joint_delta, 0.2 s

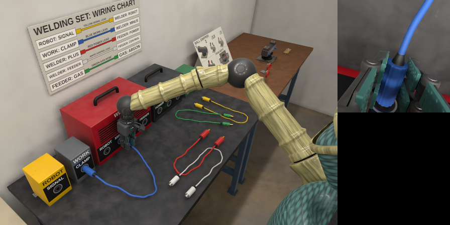R joints 124 15 44 79 -51 -63 40, 885 -45 69, 10 1 -100, -7 100 0, 25. Torso joints 470. Base. Camera 147 524 932, 52 -61 -60, -76 -64 0

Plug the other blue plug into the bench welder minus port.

R489492500474503495486475 B500500500
